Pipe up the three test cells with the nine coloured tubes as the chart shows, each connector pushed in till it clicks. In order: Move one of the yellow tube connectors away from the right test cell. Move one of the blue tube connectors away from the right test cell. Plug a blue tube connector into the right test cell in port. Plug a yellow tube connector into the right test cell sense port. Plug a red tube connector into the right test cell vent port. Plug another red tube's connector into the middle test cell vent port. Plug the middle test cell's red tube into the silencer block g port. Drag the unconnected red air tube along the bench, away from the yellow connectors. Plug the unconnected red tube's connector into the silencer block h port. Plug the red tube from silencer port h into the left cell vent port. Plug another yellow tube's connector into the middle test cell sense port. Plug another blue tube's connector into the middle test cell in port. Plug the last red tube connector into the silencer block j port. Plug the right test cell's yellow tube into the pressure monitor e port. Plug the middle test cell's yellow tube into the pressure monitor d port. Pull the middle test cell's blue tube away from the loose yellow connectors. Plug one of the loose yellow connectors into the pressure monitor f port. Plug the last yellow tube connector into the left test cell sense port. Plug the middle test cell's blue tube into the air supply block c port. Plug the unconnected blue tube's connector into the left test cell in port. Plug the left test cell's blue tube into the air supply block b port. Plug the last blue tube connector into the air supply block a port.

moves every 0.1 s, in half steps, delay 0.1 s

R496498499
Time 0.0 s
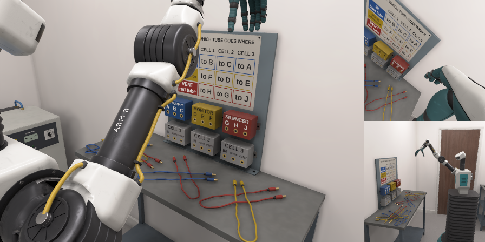C521 R542505441500600500555500584096t515488623i521606624m504606625r487607622l472604602e496514378

Rm500498500
Ri498500500m500481499r500489501l500498501
Ri496500500m500456485r500458494l502476507
R496496499i495500500m502445462r502437467l506446496
Rm502458456r503449447l507439468
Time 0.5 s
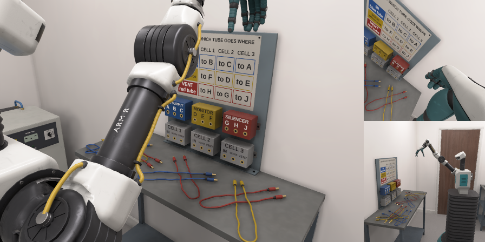C521 R542505441500600500555500583081t515488623i517606624m504562610r488563614l474578609e496514378

Ri498500500m502482469r502476456l505461455
Rr501496479l501489465
Rm500499494l500501483
Rm500500495r500500498
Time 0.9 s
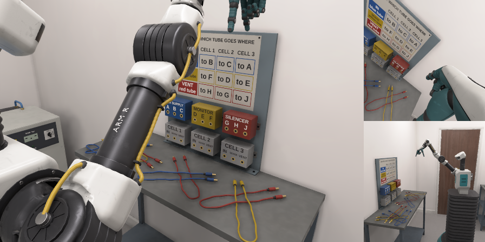C521 R542505441500600500555500583072t515488623i516605624m506544578r490539570l478539563e496514378

R496492499r500501496l501500497e502498500
R494478497e499482496
R493462495r500500498e494458489
R494448497r500500499e482424470
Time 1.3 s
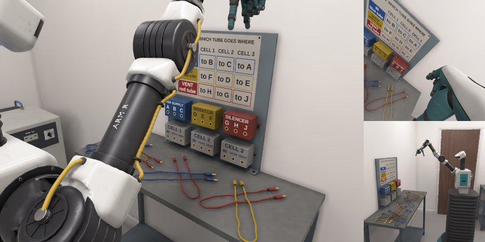C521 R542502441500600500555500583072t515488623i516605624m506544574r490540567l479539560e495510377

R495440497e481418468
R493434495502500498500e489430479
R494438497e497446492
R494438497500500500500e497450492
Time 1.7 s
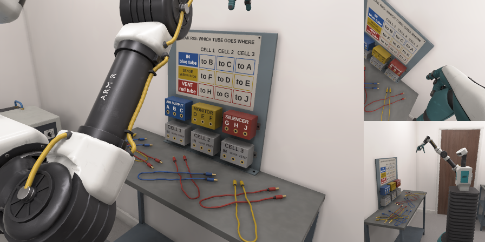C521 R541489439501600502555498583072t515488623i516605624m506544574r490540566l479539560e492495372

R494440497e497450494
R494436497500500500500e497448494
R495442497e499450496
R495456497e505462505
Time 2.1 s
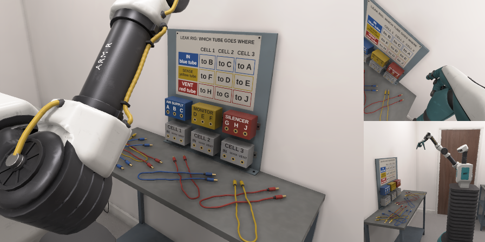C521 R540478439501600503555497583072t515488623i516605624m506544574r490540566l479539560e491484371

R496476501e507482509
Re505496505
R496500501
hold
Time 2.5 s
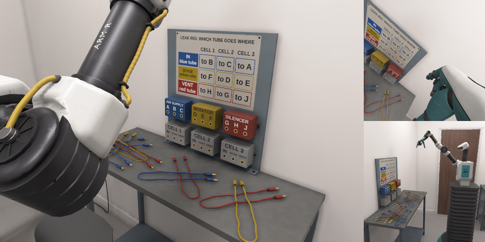C521 R540475439501600502555498583072t515488623i516605624m506544574r490540566l479539560e492482372

hold
hold
hold
B504502502
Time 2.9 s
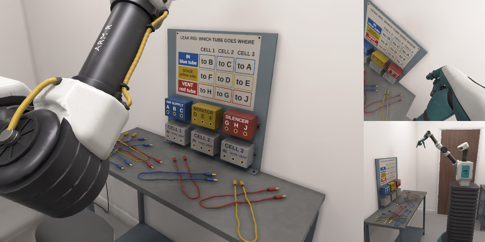C521 R540475439501600502555498583072t515488623i516605624m506544574r490540566l479539560e492482372

B511505505
B519509508
B526513511
B531516513
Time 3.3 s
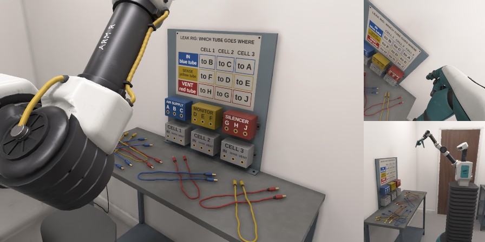C521 R538475451501600502553498585072t515488623i516605624m506544574r490540566l479539560e492482382

B536518515
B539519517
B542521518
B544522519
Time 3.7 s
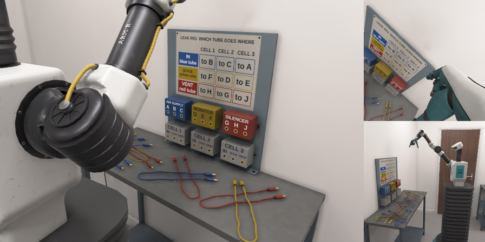C521 R535475477501600502548498588072t515488623i516605624m506544574r490540566l479539560e492482404

B544521519
B542521518
B540520517
B536518515
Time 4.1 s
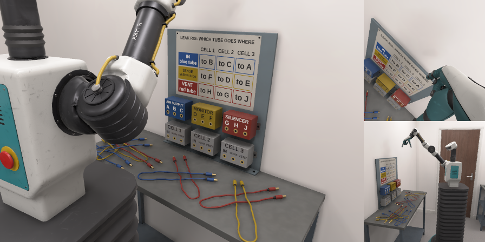C521 R530475500500600502544498590072t515488623i516605624m506544574r490540566l479539560e491482428

B530515513
B525512511
B518508508
B510505505
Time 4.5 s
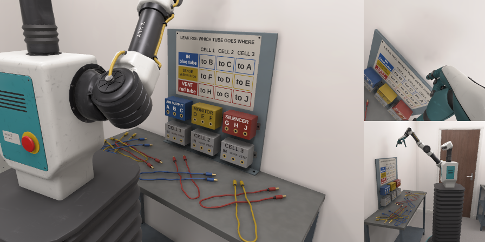C521 R526475517501600502541498591072t515488623i516605624m506544574r490540566l479539560e490481442

hold
hold
hold
hold
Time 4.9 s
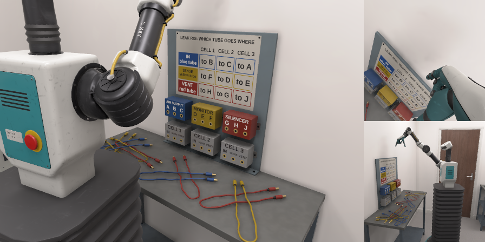C521 R526474515501600502541498591072t515488623i516605624m506544574r490540566l479539560e489481443

hold
hold
hold
hold
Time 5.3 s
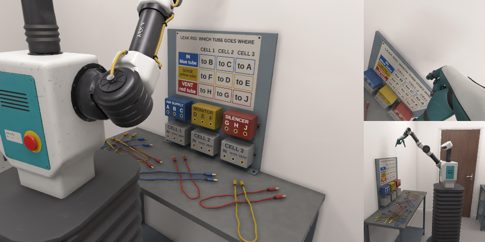C521 R526475517500600502541498591072t515488623i516605624m506544574r490540566l479539560e489482443

hold
hold
hold
R507514507500504500500t500508502i500493502
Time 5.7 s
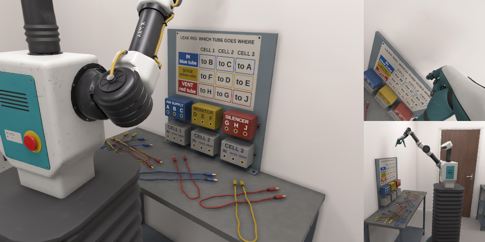C521 R526475516500600502541498591072t515488623i516605624m506544574r490540566l479539560e489482443

R518534516500510500500t500512501i500489501
R527554522502514500500t500511501i500488501
R531562522504516499500t500510498i500488495
R535574517506518499500t500510493i500488488
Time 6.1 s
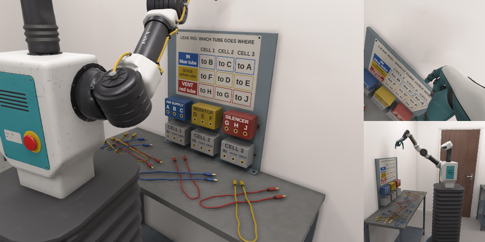C521 R531485521501600504548496587051t515501624i516591625m506544574r490540566l479539560e494498454

R534580511508520497500t500512486i500487483
R533590506510520497500t501511484i501490487
R533596502510520499500t501511488i501490493
R531602494510522501500t501512494i501490498
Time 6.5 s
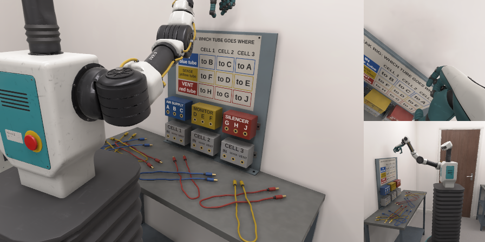C521 R539504523503599510560490579028t516516608i516575608m506544574r490540566l479539560e499523462

R529600488508522501500t501510498i501493500
R526600480508520501500t501509500i501495501
R523602475506520503500t500502500i500500501
R522602469507520505500t500499499i501495498m500500499r500500498l500500499
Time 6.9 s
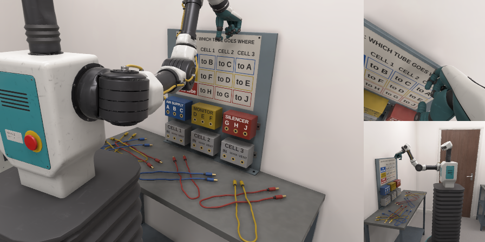C521 R546525519504599516572486569014t517527607i517568608m506544574r490540566l479539560e500547462

R519600465507518505500t500499500i500497500m501500500r500500499
R519600461505518505500t500502500i500498500m501500500
R519600461505518507500t500502500i500499500m500500501r500500501
R517598461505518507500t500508498i501492497m500500498r500500499l500500499
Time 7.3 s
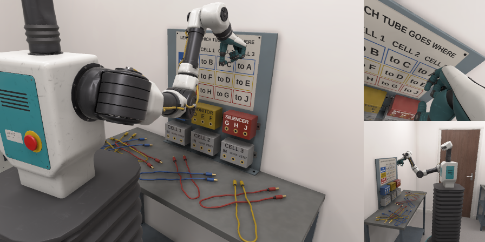C521 R550547512502598521581486558012t517527606i518565608m507544574r490540565l479539559e502569456

R517598459505518507500t500502500i499500500m499500500r500500501l500500501
R516598457505518505500i499502501
R518600457505518505500
R518600457505518505500
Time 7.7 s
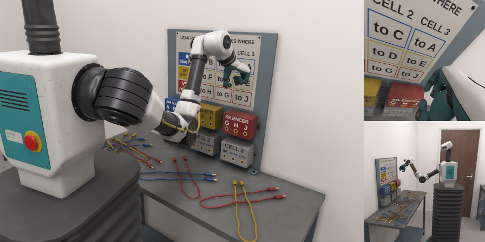C521 R555570503500597525589488545010t517529606i517565608m506544574r490540566l479539560e502587445

R519598459507518507500
R517598459507518505500
R516598457505518505500
R514598456505518505500
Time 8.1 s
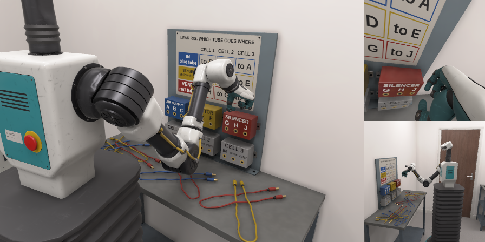C521 R559589496499596529593490534010t517529606i517565608m506544574r490540566l479539560e503602429

R514596458507518505500
R514598458507518505500
R514600456507518507500
R514600454507518507500
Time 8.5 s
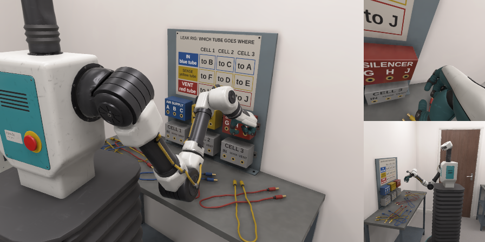C521 R562609487499594533597493522010t517529606i517565608m506544574r490540566l479539560e502612411

R514600456507518505500
R512598458507518505500
R511602462507518507500
R510598468507516505500
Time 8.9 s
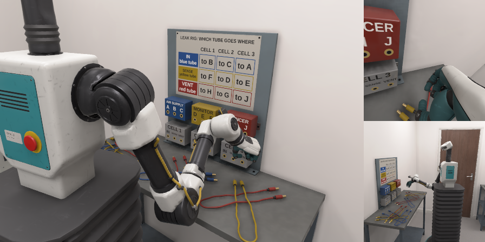C521 R565630479499593538600497509010t517529606i517565608m506544574r490540566l479539560e500616395

R507592477505512505500
R504580485505508503500
R501564494502506502500
R498536498
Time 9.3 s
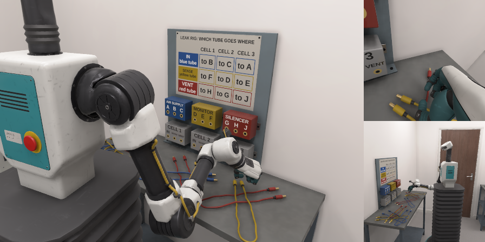C521 R567648475499591541600500502010t517529606i517565608m506544574r490540566l479539560e498617389

R496510501
R498498500
hold
hold
hold
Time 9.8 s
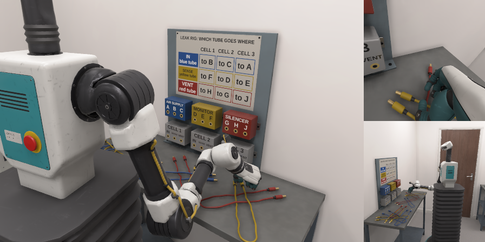C521 R567650475499591541600500501010t517529606i517565608m506544574r490540566l479539560e497618389

hold
R496492501
hold
hold
hold
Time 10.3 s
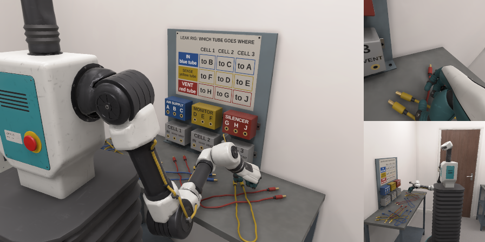C521 R566649475499591541600500501010t517529606i517565608m506544574r490540566l479539560e497618389

R498514516496502501500
R498532533494504499500
R495540535494504499500
R495542525494504501500
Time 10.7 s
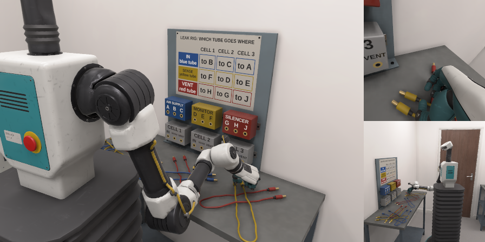C521 R566656480500593537600500499010t517529606i517565608m506544574r490540566l479539560e495618396

R497536510
R498530500
R497518496
R496516499
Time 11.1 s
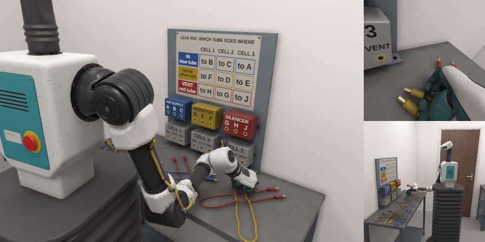C521 R566659481500593537600500499009t518530605i517565608m506544574r490540566l479539560e494617398

Rt500498502
Rt499498502
Rt499497503
hold
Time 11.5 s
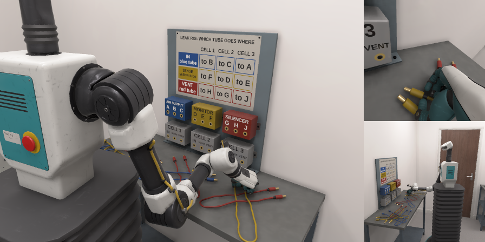C521 R566659481500593537600501499009t518530605i517565608m506544574r490540566l479539560e495617398

Rt499497503
R496510501497502506500
R496506501498502516500t498497503
R498502502499502522500t498496502
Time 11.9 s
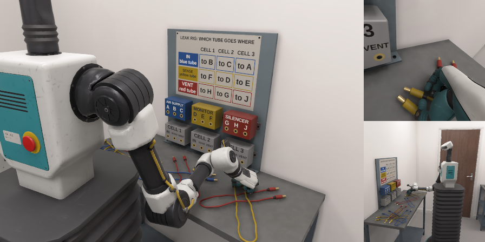C521 R566659481495593536600507498010t518529607i517565608m506544574r490540566l479539560e496617399

R498498502499502524500
R496500501499502518500
R498506498499500508500
R497508496
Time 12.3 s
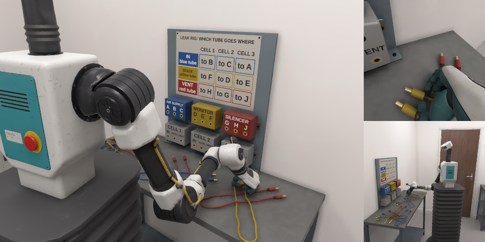C521 R566660482483592536598519497013t517526608i518564607m506544574r490540566l479539560e500615400

Rt500501500i500501501
Rt500501499
Rt500502499
hold
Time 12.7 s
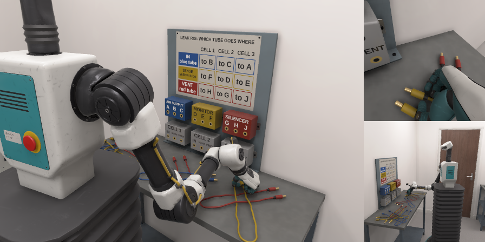C521 R566660481484592536598518498011t517527607i518564607m506544574r490540566l479539560e500615400

Rt500501499i499502501r500501500
R496506499t500501499i499501501
Rt501505500i500496501
hold
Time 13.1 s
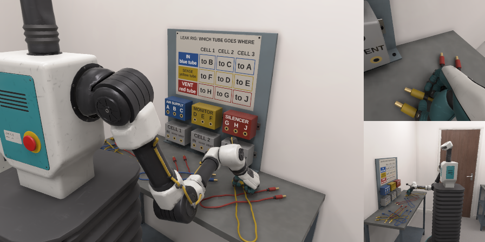C521 R566660481484592536598518497009t517529606i518564607m506544574r490540566l479539560e500615400

hold
Rt500503500i500496501
Ri500495500
Rt500497499
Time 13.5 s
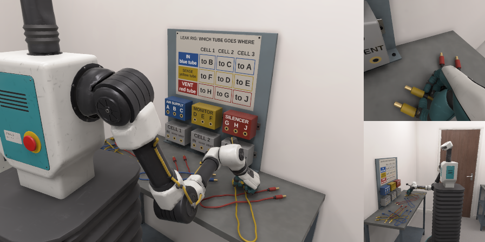C521 R566660481484592536598518497002t517534607i518559608m506544574r490540566l479539560e500615400

Ri501495500
Ri501495500
Ri501495500
Ri500500499
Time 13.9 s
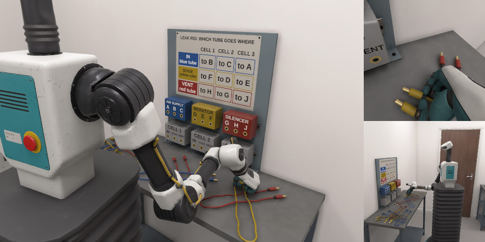C521 R566660481484592536598518497004t518530606i519554608m506544574r490540566l479539560e500615400

Rt500505499i500497498m500500499r500500499l500500499
Rt501509497i501494496m500500497r500500497l501500497
Rt501510496i502492495
Rt501509496i502491496m500500497r500500497
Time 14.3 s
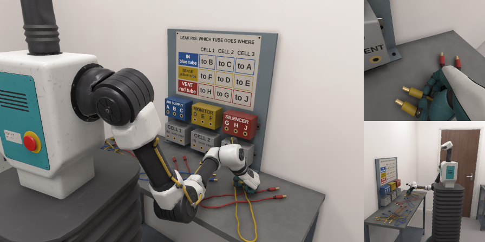C521 R566660481484592536598518498000t518534606i521553607m506544571r490540564l479539558e500615400

Rt500509496i500491495m501500497r500500497l501500497
Rt501508496i497491495m501500497
Rt501508496i495492495m500500497r500500497
Rm500500497r500500497l500500498
